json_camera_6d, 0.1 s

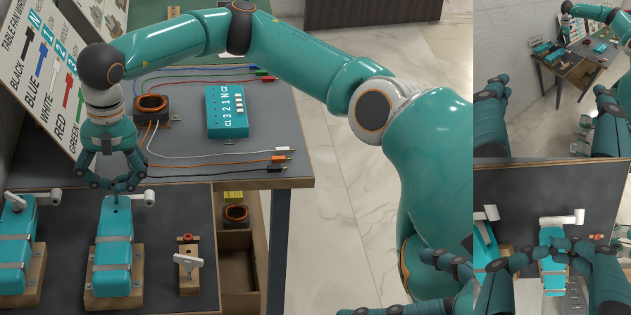R -205 52 1272, 0 81 59, 100 -4 6, 2, tips 0 -12 129, 12 9 131, -12 7 130. L 164 138 783, -67 1 74, 68 -39 62, 126, tips 0 75 145, 12 -74 147, -12 -74 147. Base. Camera 907, 0 -80 -60
{"right": {"position": [-0.205, 0.052, 1.272], "rotation": [-0.076, -0.591, 0.803, 0.997, -0.041, 0.064], "gripper": 0.002, "thumb": [0.000, -0.012, 0.129], "index": [0.012, 0.009, 0.131], "middle": [-0.012, 0.007, 0.130]}, "left": {"position": [0.164, 0.138, 0.783], "rotation": [-0.300, -0.920, -0.254, 0.681, -0.393, 0.618], "gripper": 0.126, "thumb": [0.000, 0.075, 0.145], "index": [0.012, -0.074, 0.147], "middle": [-0.012, -0.074, 0.147]}, "base": [0.000, 0.000, 0.000]}

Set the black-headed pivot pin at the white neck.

{"right": {"position": [-0.205, 0.056, 1.276], "rotation": [-0.076, -0.591, 0.803, 0.997, -0.042, 0.064], "gripper": 0.000, "thumb": [0.000, -0.010, 0.128], "index": [0.012, 0.006, 0.129], "middle": [-0.012, 0.007, 0.130]}, "left": {"position": [0.164, 0.138, 0.783], "rotation": [-0.299, -0.920, -0.254, 0.681, -0.393, 0.618], "gripper": 0.126, "thumb": [0.000, 0.075, 0.145], "index": [0.012, -0.074, 0.147], "middle": [-0.012, -0.074, 0.147]}, "base": [0.000, 0.000, 0.000]}
